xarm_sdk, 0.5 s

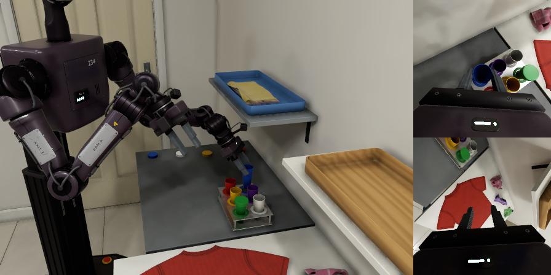R 539 -75 367, 59 2 -81, 81 3 59, 40. L 622 246 140, 62 -1 -78, -1 -100 0, 41. Base. Camera 917 -860 797, -35 84 -42, 92 38 -1
right.set_servo_cartesian([539.1, -74.7, 367.0, 143.8, 0.0, 92.0])
right.set_gripper_position(312)
left.set_servo_cartesian([622.4, 246.3, 140.3, 179.9, -38.7, -0.3])
left.set_gripper_position(315)
base.move(0.0, 0.0, 0.0)

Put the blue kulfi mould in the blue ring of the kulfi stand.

left.set_servo_cartesian([621.8, 246.9, 129.8, 179.8, -38.8, -0.3])
left.set_gripper_position(303)
base.move(0.0, 0.1, 0.0)
